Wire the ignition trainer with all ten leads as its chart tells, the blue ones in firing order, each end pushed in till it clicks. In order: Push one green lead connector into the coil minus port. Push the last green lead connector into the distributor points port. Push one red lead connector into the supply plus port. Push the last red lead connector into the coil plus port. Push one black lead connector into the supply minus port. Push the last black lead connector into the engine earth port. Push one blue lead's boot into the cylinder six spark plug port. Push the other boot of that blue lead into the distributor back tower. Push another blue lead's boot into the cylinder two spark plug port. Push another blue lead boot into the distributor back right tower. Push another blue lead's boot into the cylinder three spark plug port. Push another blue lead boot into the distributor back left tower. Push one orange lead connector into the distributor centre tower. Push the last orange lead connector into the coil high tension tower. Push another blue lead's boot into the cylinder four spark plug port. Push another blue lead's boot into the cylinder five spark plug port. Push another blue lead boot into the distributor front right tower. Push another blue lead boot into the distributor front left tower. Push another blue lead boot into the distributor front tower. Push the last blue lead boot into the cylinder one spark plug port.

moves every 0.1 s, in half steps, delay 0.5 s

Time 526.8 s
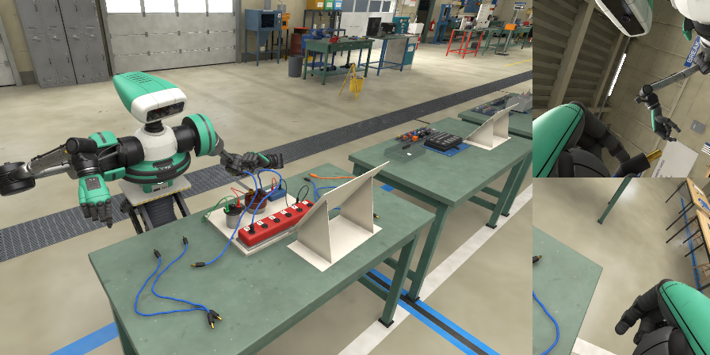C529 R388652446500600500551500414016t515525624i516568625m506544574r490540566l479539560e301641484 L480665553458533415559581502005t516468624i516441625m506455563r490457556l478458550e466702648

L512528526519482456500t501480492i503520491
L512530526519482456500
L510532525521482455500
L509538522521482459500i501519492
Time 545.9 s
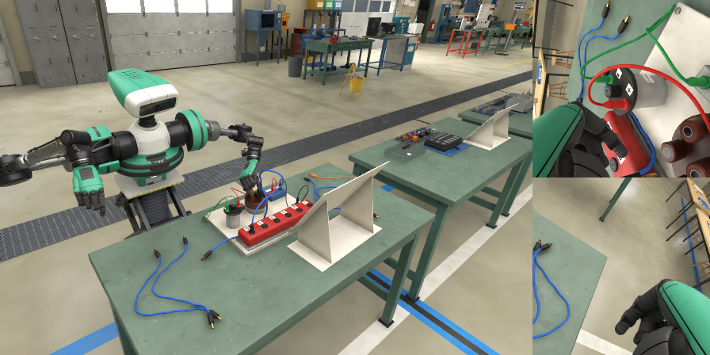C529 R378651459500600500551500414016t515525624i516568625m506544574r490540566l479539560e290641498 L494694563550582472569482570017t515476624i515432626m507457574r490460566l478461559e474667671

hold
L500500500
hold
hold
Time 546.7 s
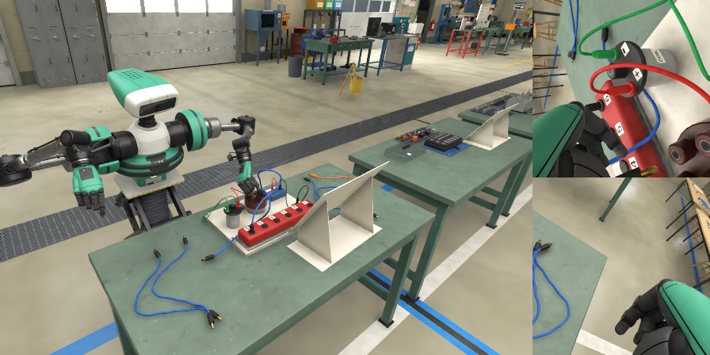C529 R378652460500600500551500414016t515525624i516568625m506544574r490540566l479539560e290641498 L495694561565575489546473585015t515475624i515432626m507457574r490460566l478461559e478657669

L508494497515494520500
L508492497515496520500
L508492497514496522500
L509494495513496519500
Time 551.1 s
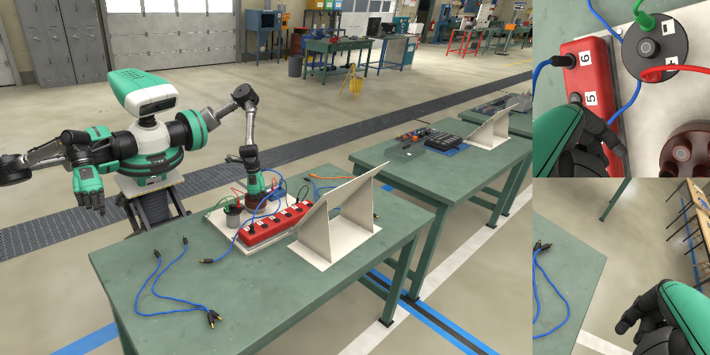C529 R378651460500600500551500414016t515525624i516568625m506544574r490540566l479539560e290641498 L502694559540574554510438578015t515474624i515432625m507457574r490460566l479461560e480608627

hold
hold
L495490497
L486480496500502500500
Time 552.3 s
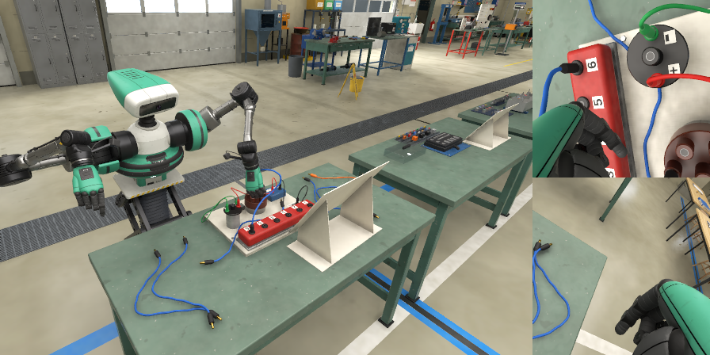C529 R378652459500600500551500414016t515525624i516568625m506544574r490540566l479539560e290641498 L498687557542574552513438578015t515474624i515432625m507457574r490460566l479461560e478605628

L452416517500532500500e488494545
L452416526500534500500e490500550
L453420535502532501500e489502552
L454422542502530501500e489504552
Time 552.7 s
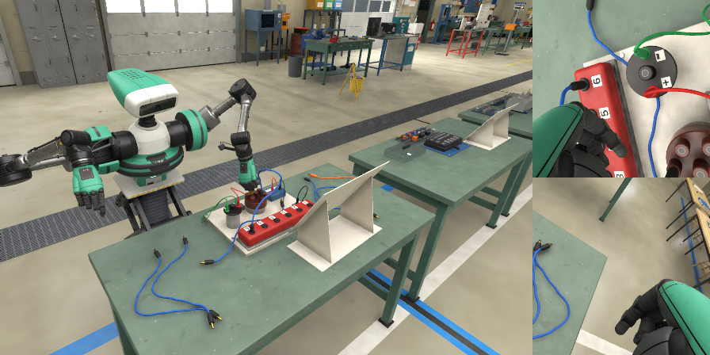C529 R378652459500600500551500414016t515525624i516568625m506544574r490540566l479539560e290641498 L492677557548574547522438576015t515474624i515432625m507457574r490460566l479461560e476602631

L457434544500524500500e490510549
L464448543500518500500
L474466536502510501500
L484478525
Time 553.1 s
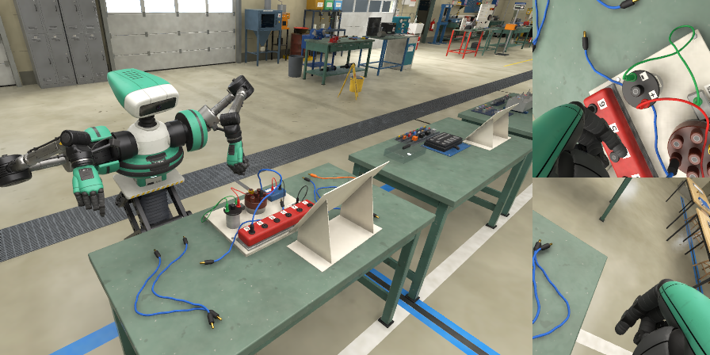C529 R378651459500600500551500414016t515525624i516568625m506544574r490540566l479539560e290641498 L482659561558574534540438568015t515474624i515432625m507457574r490460566l479461560e473601642

L492488512
L498496504
hold
hold
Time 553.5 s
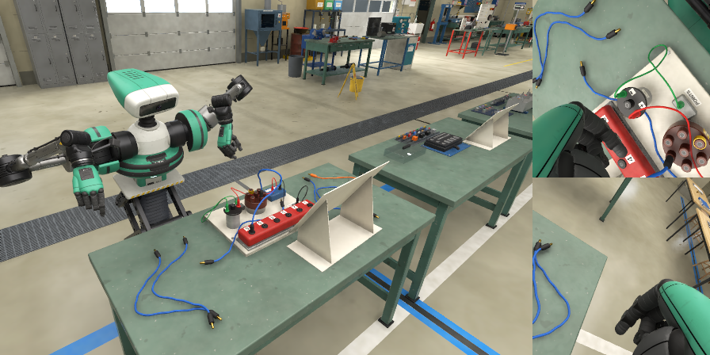C529 R378651460500600500551500414016t515525624i516568625m506544574r490540566l479539560e290641497 L474648570562575524549439562015t515474624i515432625m507457574r490460566l479461560e471604652

B500501500
B500507500
B500519500
L505500504500500500500 B500532500
B500543500
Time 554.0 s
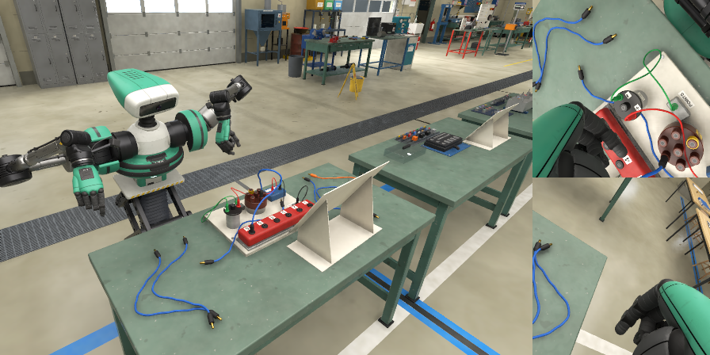C529 R378652459500600500551500414016t515525624i516568625m506544574r490540566l479539560e290641497 L473646571562575525550439561015t515474624i515432625m507457574r490460566l479461560e471604653

B500549501
B500551501
B500549500
B500543500
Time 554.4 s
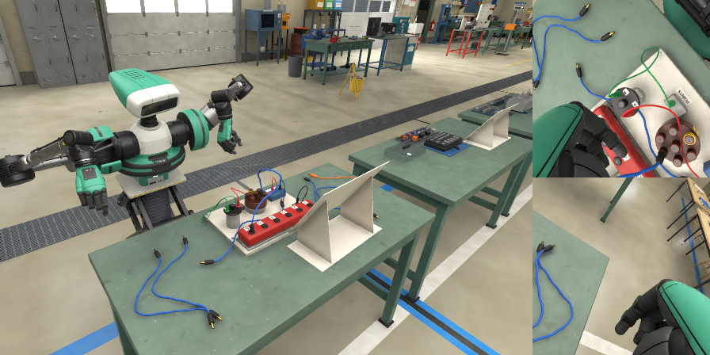C529 R382652463501600501551500414016t515525624i516568625m506544574r490540566l479539560e296641502 L477646575562574526549438561015t515474624i515432625m507457574r490460566l479461560e476603657

B500533500
B500520500
hold
hold
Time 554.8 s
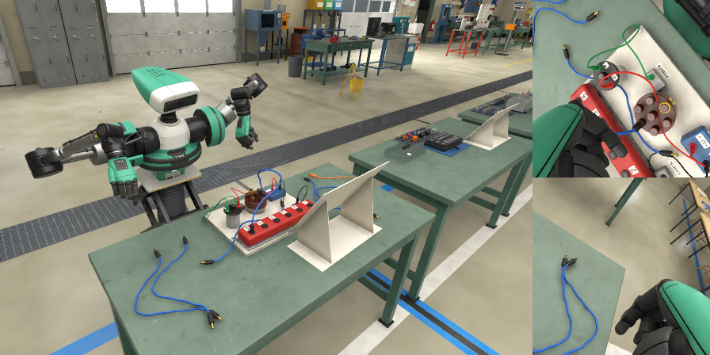C529 R401651478500600500551500414016t515525624i516568625m506544574r490540566l479539560e313641516 L495646590561575525549438561015t515474624i515432625m507457574r490460566l479461560e493603671

hold
hold
hold
hold
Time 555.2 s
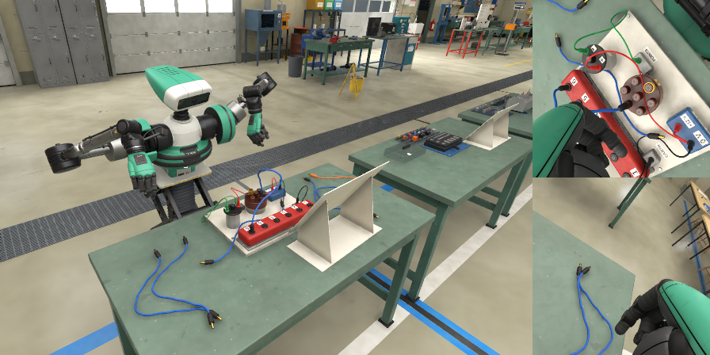C529 R409651485500600500551500414016t515525624i516568625m506544574r490540566l479539560e320641521 L503647597561575525550439562015t515474624i515432625m507457574r490460566l479461560e500603677

L500500500
hold
hold
hold
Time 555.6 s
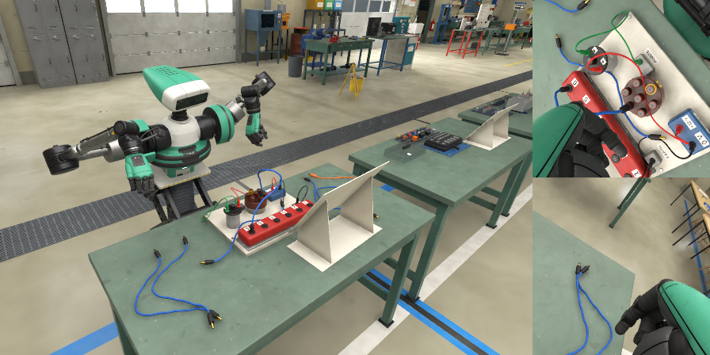C529 R407651484500600500551500414016t515525624i516568625m506544574r490540566l479539560e320641522 L502646596562575525549438561015t515474624i515432625m507457574r490460566l479461560e500603677

hold
L503498504
L506498505499498502500
L514496509498496504500e499506513
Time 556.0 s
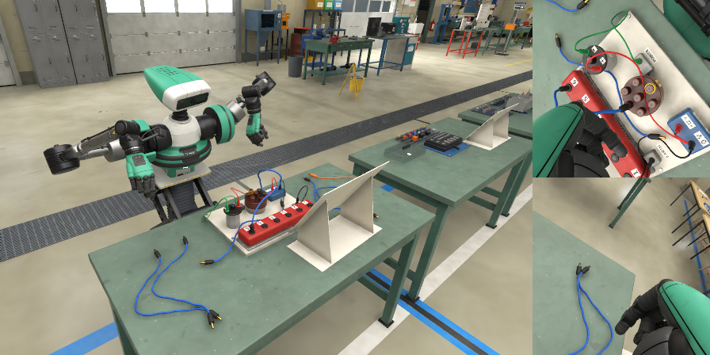C529 R407652483500600500551500414016t515525624i516568625m506544574r490540566l479539560e320641522 L502646595562574526549438561015t515474624i515432625m507457574r490460566l479461560e500603677

L520494514498494504500e496506518
L526494521496492505500e495510524
L530494525495490506500e495514529
L533496529495490506500e494518531
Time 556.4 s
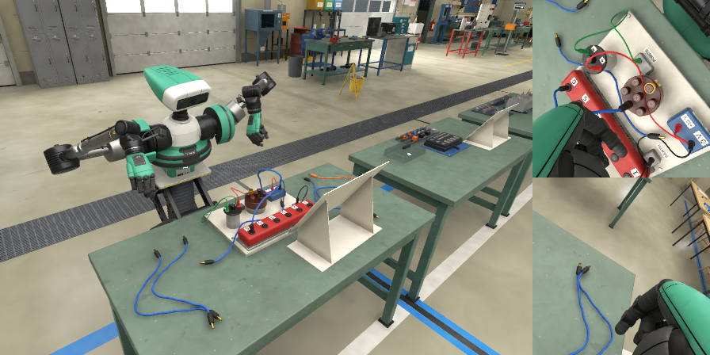C529 R407652484500600500551500414016t515525624i516568625m506544574r490540566l479539560e320641522 L503646596561575526549439562015t515474624i515432625m507457574r490460566l479461560e500604678

L536498532496490509500e496524531
L537498533494490513500e497528534
L538500536491490514500e496532536
L539506538491492515500e498536537
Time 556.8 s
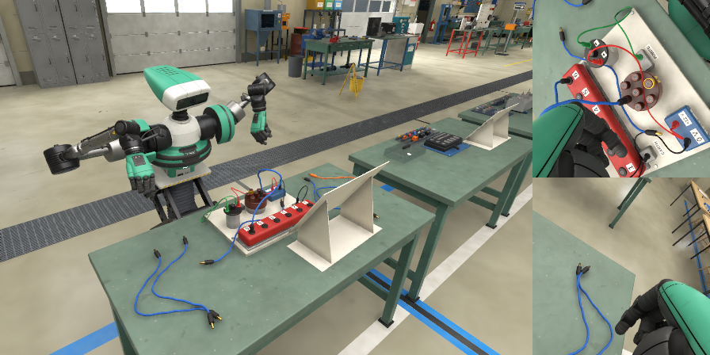C529 R407651484500600500551500414016t515525624i516568625m506544574r490540566l479539560e320641522 L508645600557578527548443566015t515474624i515432625m507457574r490460566l479461560e499606683

L537512539491494518500e500542533
L534516536491496520500e502544529
L532522531488498521500e506552525
L528526524488502521500e509554519
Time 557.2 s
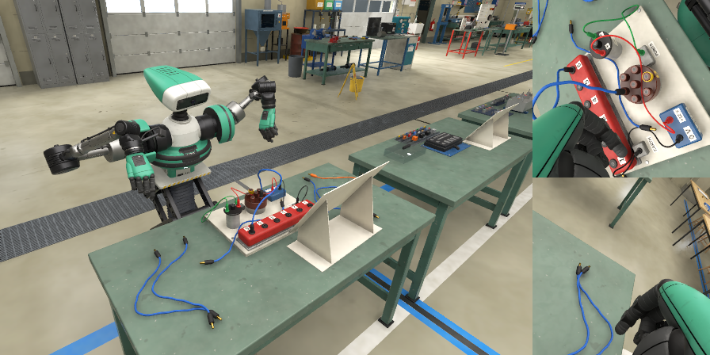C529 R407652484500600500551500414016t515525624i516568625m506544574r490540566l479539560e320641521 L516646607547584526548451573015t515474624i515432625m507457574r490460566l479461560e499613690

L523534517489504524500
L518536509489508524500e515556505
L513538500489512524500e519554498
L507540490490516522500e523554489
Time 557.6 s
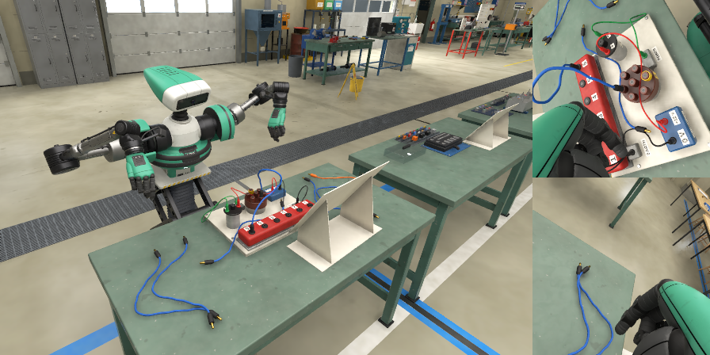C529 R407651484500600500551500414016t515525624i516568625m506544574r490540566l479539560e320641522 L522650615533592520552465578015t515474624i515432625m507457574r490460566l479461560e500623697

L502540481491520520500e527552480
L498538472491522518500e531546472
L494536466494524517500
L489532462495526515500e531534457
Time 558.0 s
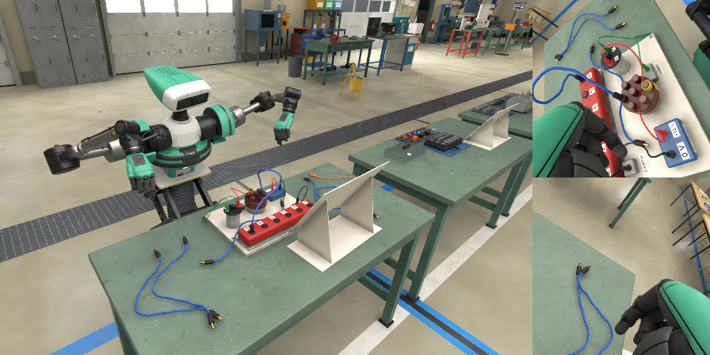C529 R407651484500600500551500414016t515525624i516568625m506544574r490540566l479539560e320641521 L526658616517598509561482577015t515474624i515432625m507457574r490460566l479461560e503635698

L485528457497528512500
L483522457498528508500e530524450
L484522459499528506500e526498455
L486514460501528503500e522474457
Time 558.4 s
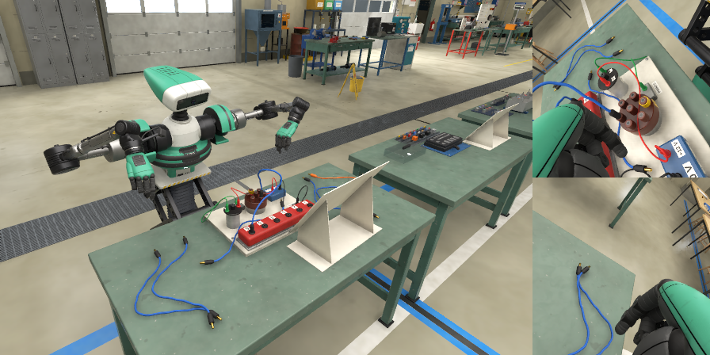C529 R407652484500600500551500414016t515525624i516568625m506544574r490540566l479539560e320641521 L525666611504600501575496567015t515474624i515432625m507457574r490460566l479461560e509645692

L487510463504528500500e519472456
L486508469505524498500e518476453
L489506473506522496500e514476456
L495502478507520494500e511472463
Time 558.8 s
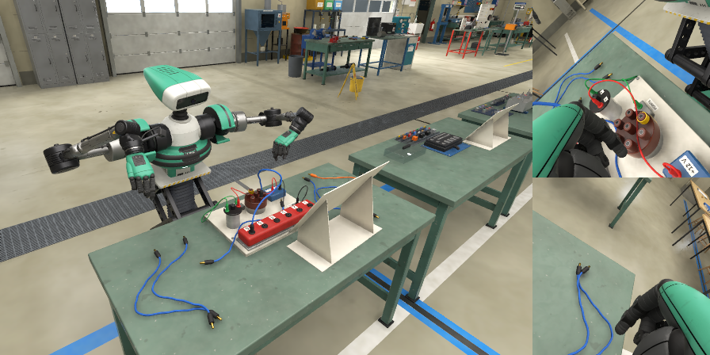C529 R407652484500600500551500414016t515525624i516568625m506544574r490540566l479539560e320641521 L522672602496600500587503550015t515474624i515432625m507457574r490460566l479461560e515650682

L498500481508518493500e508468464
L500498487508516493500e506470469
Re501496503 L502494492508514493500e501466474
L504496495508510493500e499468479
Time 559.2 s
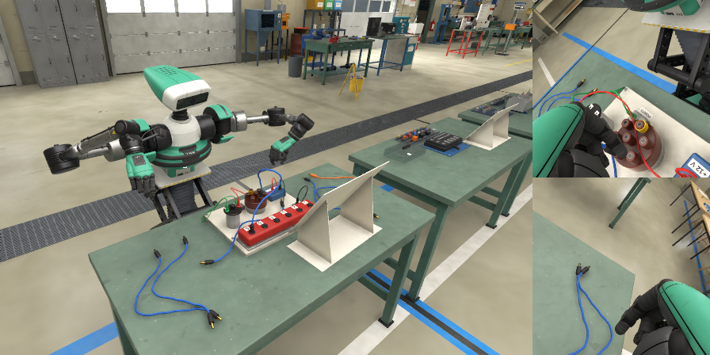C529 R407652484500600500551500414016t515525624i516568625m506544574r490540566l479539560e320641522 L519674595498600505595501532015t515474624i515432625m507457574r490460566l479461560e518644672

L506494496506508492500e497470483
L508494497506506492500
L507494499505504494500e497478488
L506492501504504495500
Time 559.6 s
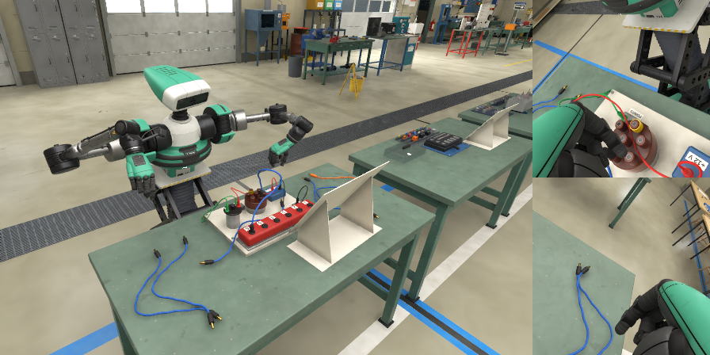C529 R407651484500600500551500414016t515525624i516568625m506544574r490540566l479539560e320640522 L519673592503599511598494520015t515474624i515432625m507457574r490460566l479461560e519637666

L505494503504504497500
L504498502504502497500e498490495
Le496488498
hold
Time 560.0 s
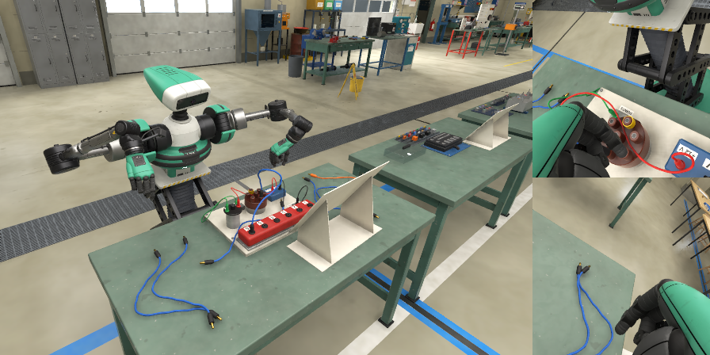C529 R407652484500600500551500414016t515525624i516568625m506544574r490540566l479539560e320641522 L521672591509598515598489516015t515474624i515432625m507457574r490460566l479461560e519632662

hold
hold
L499498502
hold
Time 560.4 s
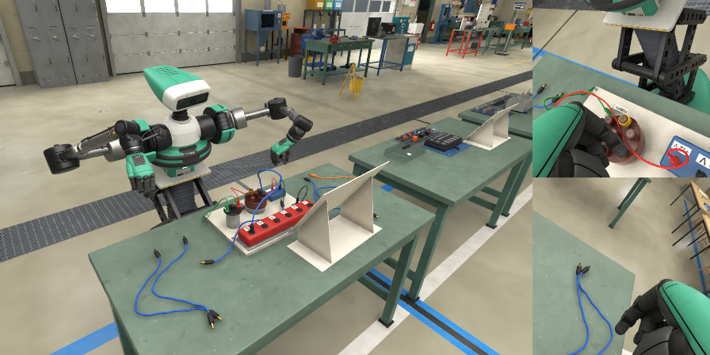C529 R407651484500600500551500414016t515525624i516568625m506544574r490540566l479539560e320641521 L522671592511598517598486514015t515474624i515432625m507457574r490460566l479461560e518629661

hold
L499498502
hold
hold
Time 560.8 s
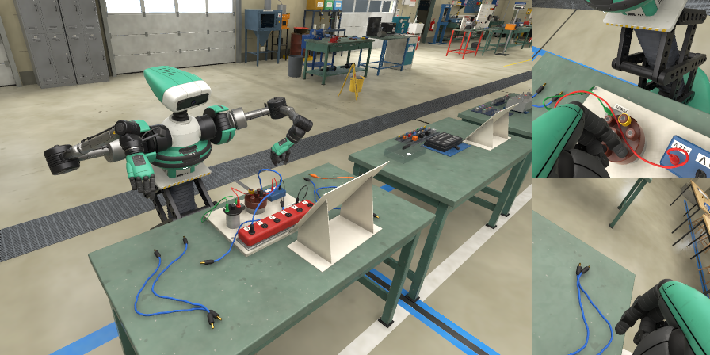C529 R407651484500600500551500414016t515525624i516568625m506544574r490540566l479539560e320641521 L522671592511598517598486514015t515474624i515432625m507457574r490460566l479461560e518629661

hold
L503520493504500502500t500503500i500496500
L509542482510500502500
L512562470520500505500i500497500
L513574462526498506500
L512582459528498507500
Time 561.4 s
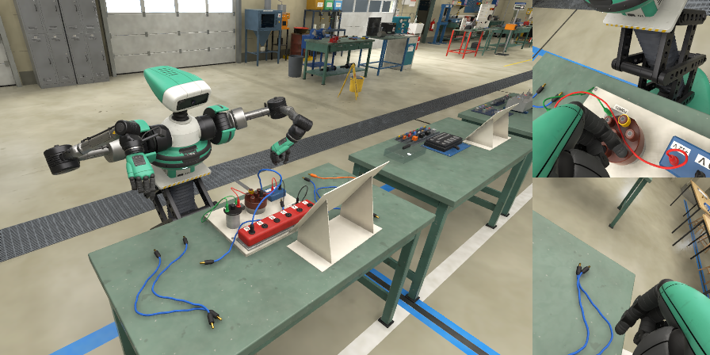C529 R407652484500600500551500414016t515525624i516568625m506544574r490540566l479539560e320641521 L522671592511598517598486514015t515474624i515432625m507457574r490460566l479461560e518629661

L510582460528500507500
L506584463524500505500
L507586466520500505500
L506578474514500502500
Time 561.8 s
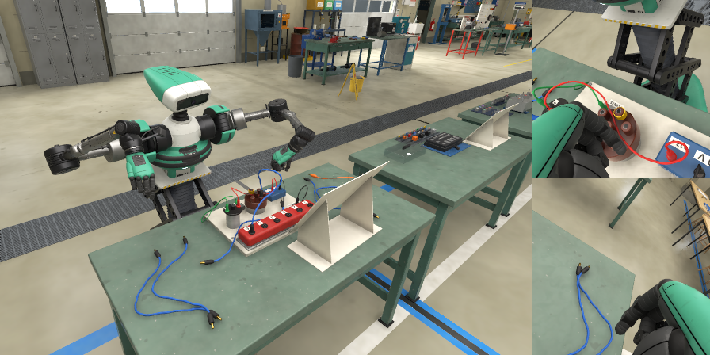C529 R407651484500600500551500414016t515525624i516568625m506544574r490540566l479539560e320641521 L524683587508595530598488513020t515477624i515429625m507457574r490460566l479461560e520631649

L503566484506500501500
L502548492
L501532498
L500516500
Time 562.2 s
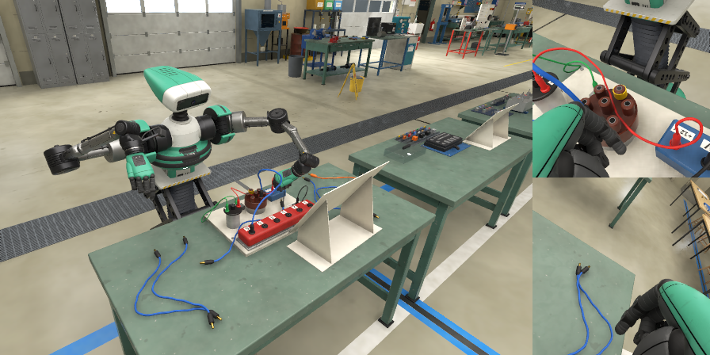C529 R407652484500600500551500414016t515525624i516568625m506544574r490540566l479539560e320641521 L526700580503588547599490511020t515477624i515429625m507457574r490460566l479461560e518639629

hold
hold
hold
L499502502
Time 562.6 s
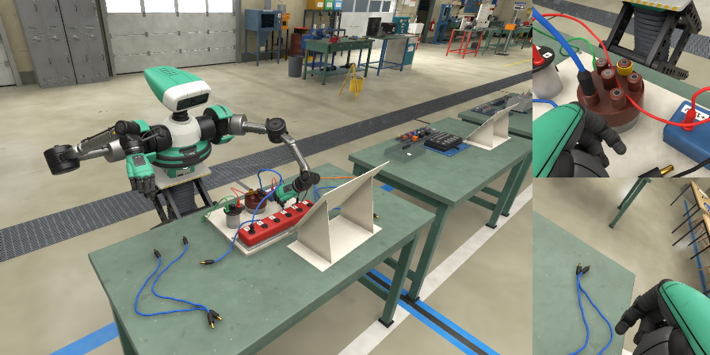C529 R407651484500600500551500414016t515525624i516568625m506544574r490540566l479539560e320641521 L527711577503587550599491511020t515477624i515429625m507457574r490460566l479461560e517646623

L500506504498498499500
L502508505496496498500
L502508505496496498500
L501506507496498500500
L503508508496498500500
L503508508496496498500
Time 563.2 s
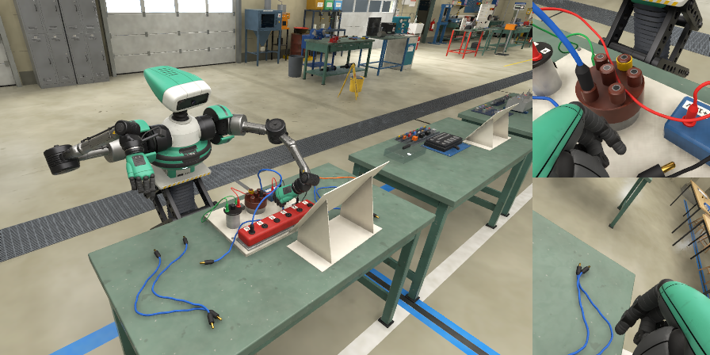C529 R407652484500600500551500414016t515525624i516568625m506544574r490540566l479539560e320641521 L527713578503587549599490511020t515477624i515429625m507457574r490460566l479461560e517646624

L501508507
L501508507496498498500
L501508507
L501508507
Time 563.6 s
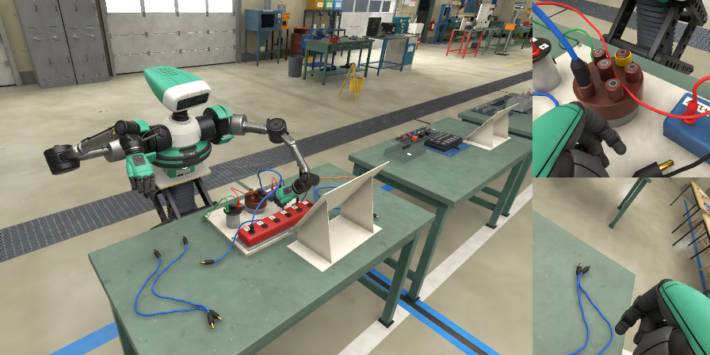C529 R407652484500600500551500414016t515525624i516568625m506544574r490540566l479539560e320641521 L527714579502588547599490514020t515477624i515429625m507457574r490460566l479461560e518646627

L502510505
L500510504
L500510504
L499510506
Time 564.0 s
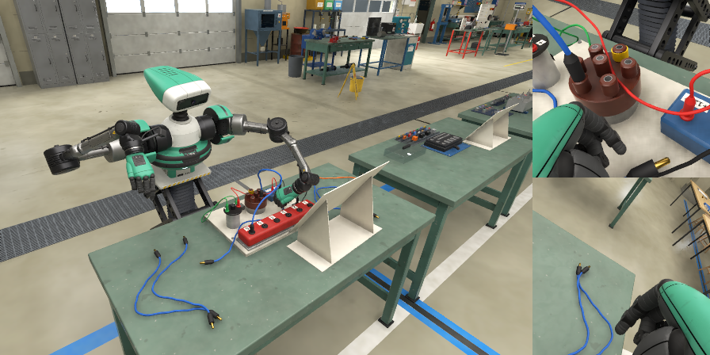C529 R407652484500600500551500414016t515525624i516568625m506544574r490540566l479539560e320641521 L528717580503589545598489516020t515477624i515429625m507457574r490460566l479461560e519646629

L499510506
L499510506
L500508504
hold
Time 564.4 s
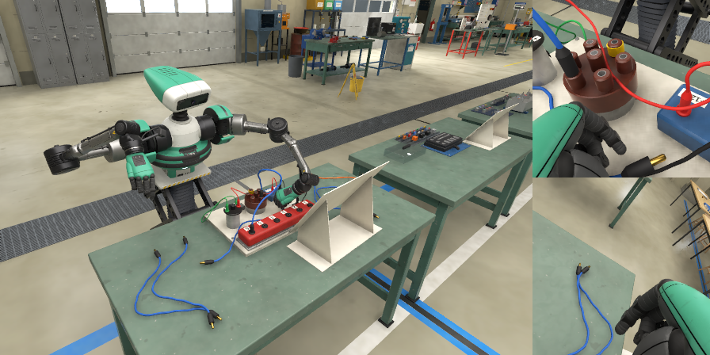C529 R407652484500600500551500414016t515525624i516568625m506544574r490540566l479539560e320641521 L528719581503589545598489516020t515477624i515429625m507457574r490460566l479461560e519647630

hold
hold
L499500502
L499502502501500503500t501498500i500502500
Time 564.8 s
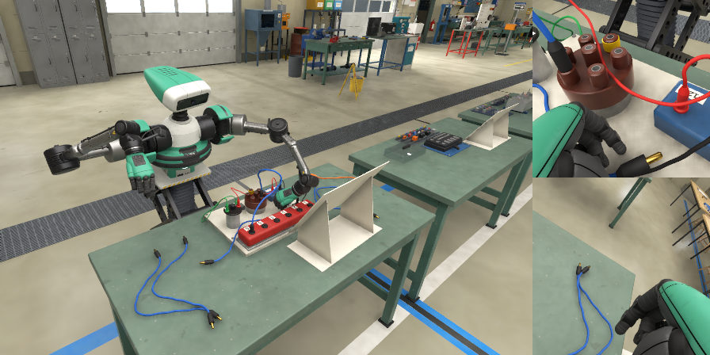C529 R407652484500600500551500414016t515525624i516568625m506544574r490540566l479539560e320641521 L528721583503589545598489516020t515477624i515429625m507457574r490460566l479461560e519648631

Lt501496500i500505500
Lt500496500
Lt500497500i500505500
Lt500497500i500505500
Li500505500
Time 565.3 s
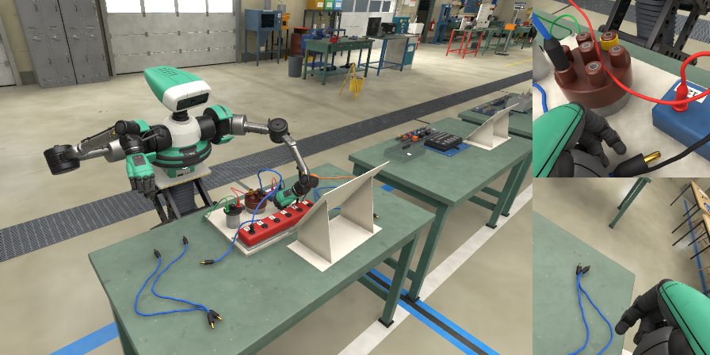C529 R407651484500600500551500414016t515525624i516568625m506544574r490540566l479539560e320641521 L528722583502589545598490516019t515477624i515429625m507457574r490460566l479461560e519648631

Lt500497500i500505500
Lt499497500i500505500
Lt499497500i500505500
Lt500497500i501506500
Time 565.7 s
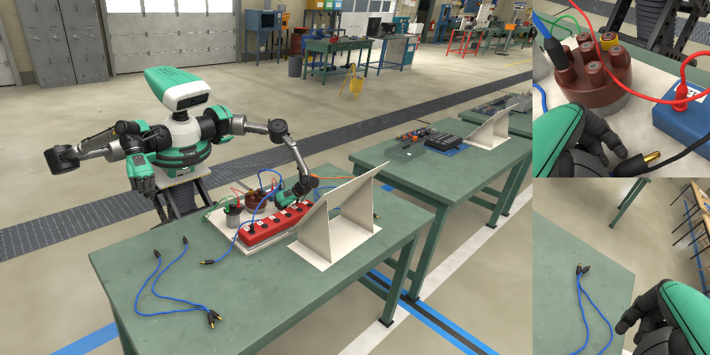C529 R407652484500600500551500414016t515525624i516568625m506544574r490540566l479539560e320641521 L528722583502589545598490516012t515473624i515435625m507457574r490460566l479461560e519648630

Lt501500500i500502499
Lt501492498i501509497m500500498r500500498l500500499
Lt502483495i503515494m500500497r500500497l500500497
Lt502478493i504519492m500500497l501500497
